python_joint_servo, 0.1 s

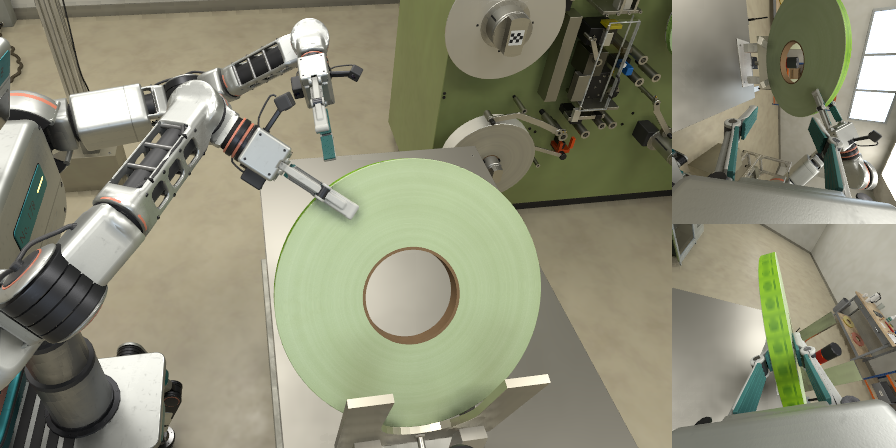R joints 133 25 -103 90 -147 109 4, 691 -229 1419, 79 -35 -49, 1 -81 59, 30. L joints 91 12 -39 43 -100 103 -7, 697 21 1371, 0 -95 -32, -20 -31 93, 88. Torso joints 344. Camera 562 -918 2045, 12 71 -69, 99 -15 2
right.servo_j([2.323, 0.443, -1.802, 1.564, -2.566, 1.911, 0.066])
right.gripper.move(0.030)
left.servo_j([1.583, 0.201, -0.673, 0.753, -1.748, 1.793, -0.115])
left.gripper.move(0.088)
torso.move(0.344)

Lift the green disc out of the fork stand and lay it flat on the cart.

right.servo_j([2.313, 0.297, -1.868, 1.578, -2.643, 1.966, 0.104])
right.gripper.move(0.020)
left.servo_j([1.554, 0.217, -0.667, 0.834, -1.791, 1.704, 0.036])
